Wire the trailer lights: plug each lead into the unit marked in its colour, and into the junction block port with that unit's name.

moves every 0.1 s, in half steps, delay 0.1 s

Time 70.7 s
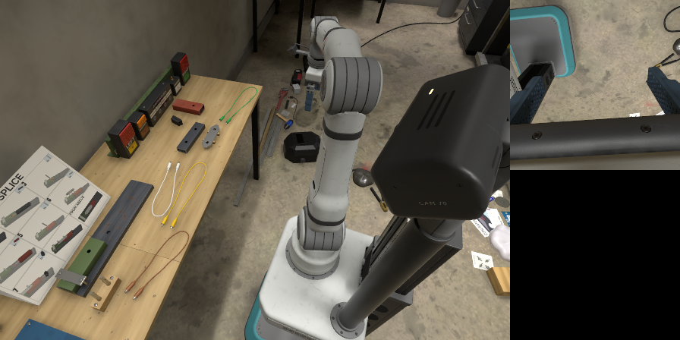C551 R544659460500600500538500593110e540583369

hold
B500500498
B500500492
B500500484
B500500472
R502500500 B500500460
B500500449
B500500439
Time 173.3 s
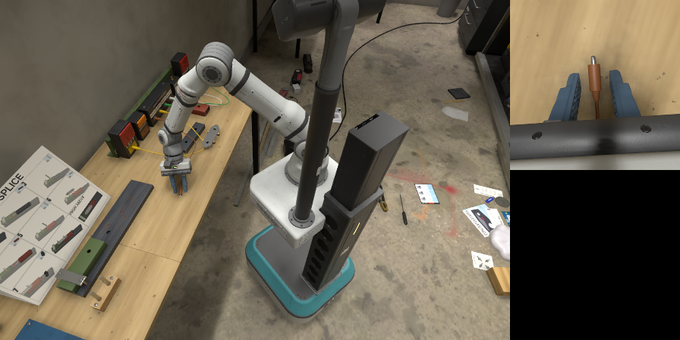C551 R419746426505589455401500489030e469617445

hold
hold
hold
hold
hold
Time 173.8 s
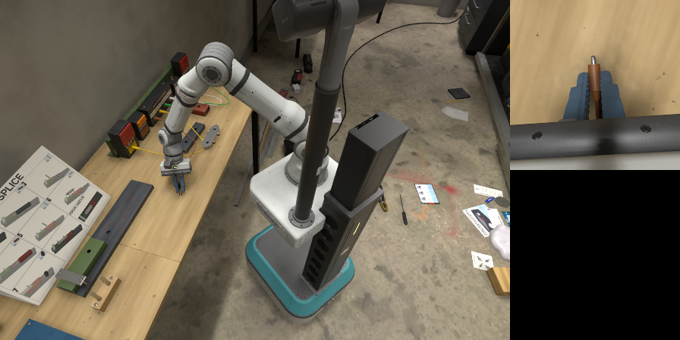C551 R419746426505589455401500489011e469617445

hold
R499478502
R498454507500504500500
R495430514500518500500
R493420522500534500500
R488416536500548500500
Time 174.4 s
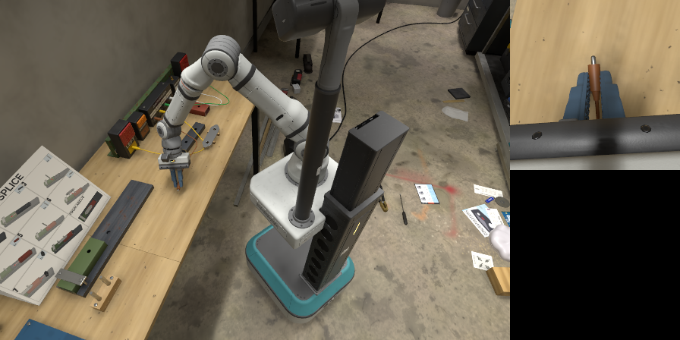C551 R418736428501589455400500497011e473613445

R483420549498554500500
R479426559498556500500
R477432565500556500500
R474440570500556500500
R473446577500556500500
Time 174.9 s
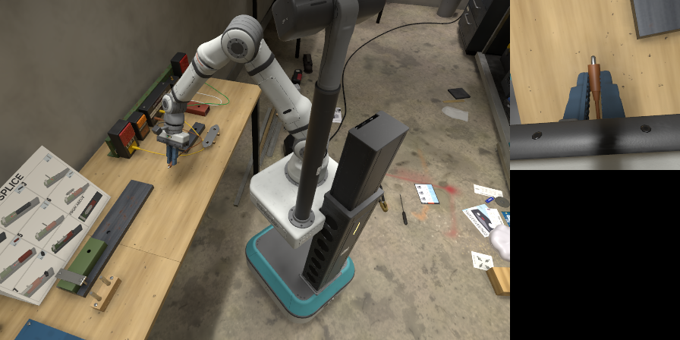C551 R413717441480589458410500543011e488601448

R472452581500556500500
R471456583502556500500
R471460583500558500500
R469464586500558500500
R468468586500556500500
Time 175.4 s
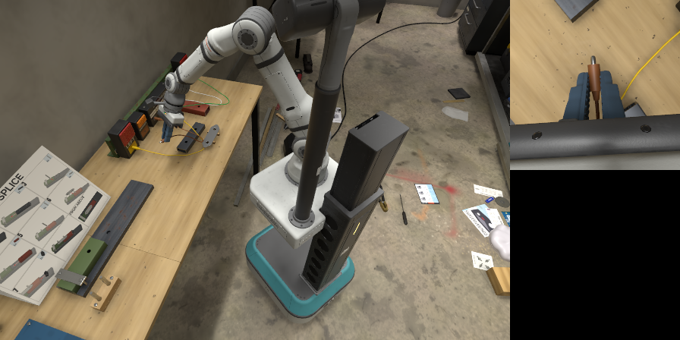C551 R405704464462589474446501584011e497597452

R468470588502556500500
R466476589502556500500
R466482589502556501500
R464494589500556502500
R464508587500558500500
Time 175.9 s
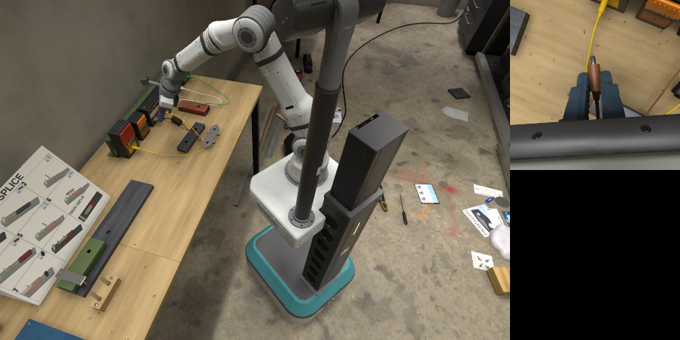C551 R397699487454589496491500600011e495598456

R464532579500558500500
R466556564500554500500
R471586540500536502500
R475606523502518501500
R474616512
